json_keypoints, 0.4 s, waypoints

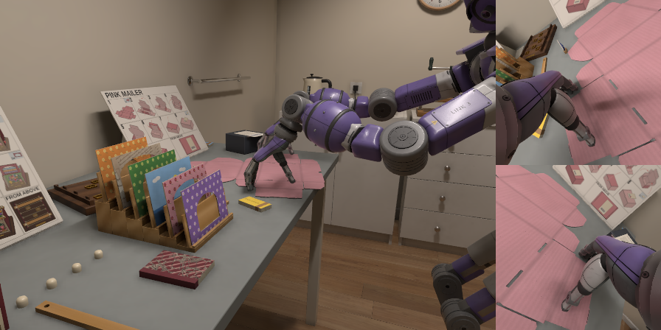R 728 -207 819, -9 -2 -100, 97 22 -9, 96, tips 15 -12 123, 21 106 124, 4 107 125, -13 107 122. L 647 167 825, -17 -4 -98, -96 -21 18, 96, tips 15 12 123, 21 -106 124, 4 -106 125, -13 -107 122. Base. Camera 400 1109 1146, 31 -91 -27, -95 -32 0
{"right": {"points": [738.9, -205.2, 938.8, 671.8, -220.2, 824.6, 784.5, -194.6, 814.0], "thumb": [15.1, -12.3, 123.0], "index": [21.0, 105.9, 124.1], "middle": [3.7, 106.5, 124.7], "ring": [-12.5, 106.7, 121.6]}, "left": {"points": [668.0, 172.0, 942.7, 591.5, 155.1, 834.9, 703.0, 179.7, 814.4], "thumb": [15.0, 12.3, 123.0], "index": [21.1, -105.7, 124.2], "middle": [4.1, -105.5, 125.2], "ring": [-12.5, -106.9, 121.5]}, "base": [0.0, 0.0, 0.000]}

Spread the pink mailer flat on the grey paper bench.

{"right": {"points": [719.7, -206.4, 937.5, 650.8, -219.4, 824.2, 764.1, -197.8, 812.2], "thumb": [14.9, -12.0, 123.1], "index": [21.1, 105.6, 124.3], "middle": [3.6, 106.6, 125.7], "ring": [-12.6, 106.7, 121.6]}, "left": {"points": [649.5, 168.8, 941.6, 570.9, 158.6, 834.5, 683.9, 173.2, 812.9], "thumb": [15.0, 12.0, 123.1], "middle": [4.4, -107.2, 125.2]}, "base": [0.0, -0.1, 0.000]}
